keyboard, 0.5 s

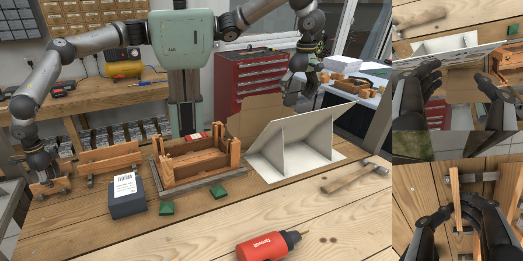R -578 576 622, 0 100 -1, -34 1 94, 6, tips 0 -13 144, 23 11 146, 0 11 146, -23 11 146. L 352 308 755, 0 100 0, -99 0 -10, 64, tips 0 42 145, 23 -40 147, 0 -40 147, -23 -40 147. Base. Camera 1498, -2 51 86, 100 4 0

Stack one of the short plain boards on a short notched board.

R> d2 r55 i3 j1 x6
